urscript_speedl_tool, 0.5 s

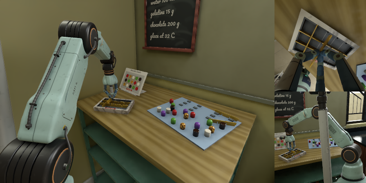R -176 378 832, 1 100 0, 97 -1 -26, 0, tips 0 -10 147, 6 4 146, -6 4 146. Base. Camera 454, -1 39 92, 100 3 0

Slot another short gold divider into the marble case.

speedl(in_tool([0.000, -0.003, 0.015, 0.00, 0.00, 0.00]), a=5)
rq_move(255)
set_thumb([0.000, 0.000, 0.000])
set_index([0.000, 0.000, 0.000])
set_middle([0.000, 0.000, 0.000])
set_base([0.000, 0.000, 0.000])
